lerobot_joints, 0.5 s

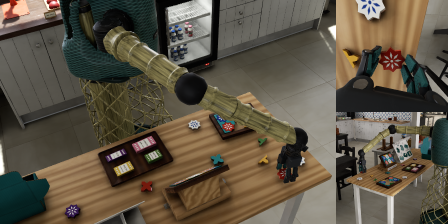R joints 94 35 46 61 -63 -57 -12, 917 -414 836, 0 1 -100, 47 -88 0, 63. Torso joints 764. Base. Camera 757 -1415 2134, -25 67 -70, 95 29 -6
{"j1.pos": 94.1, "j2.pos": 34.9, "j3.pos": 46.2, "j4.pos": 60.6, "j5.pos": -63.1, "j6.pos": -56.6, "j7.pos": -12.0, "grip.pos": 56, "t1.pos": 763.8, "forward.pos": 0.0, "left.pos": 0.0, "turn_left.pos": 0.0}

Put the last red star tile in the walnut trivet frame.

{"j1.pos": 100.6, "j2.pos": 34.9, "j3.pos": 43.9, "j4.pos": 78.5, "j5.pos": -69.8, "j6.pos": -53.6, "j7.pos": -3.5, "grip.pos": 46, "t1.pos": 764.1, "forward.pos": 0.0, "left.pos": 0.0, "turn_left.pos": 0.0}
